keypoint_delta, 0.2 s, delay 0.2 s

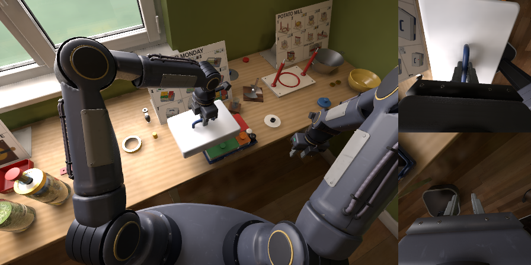R 396 693 343, 0 100 0, 99 0 -10, 32. L 18 607 445, -1 100 0, 44 1 -90, 11. Base. Head 5 57. Camera 798, 0 84 54, 100 0 0

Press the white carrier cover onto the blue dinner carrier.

R500500500 L589505519497499509506499489 B500500500 E501500
